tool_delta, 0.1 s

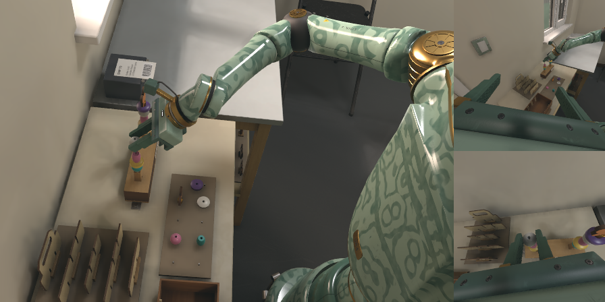R -115 749 583, -71 70 -6, -9 -1 100, 25. L 125 466 85, -60 34 72, 80 34 50, 110. Camera 953, 10 79 60, 99 -12 0

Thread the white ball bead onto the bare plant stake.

R486499513500500500494 L500500500
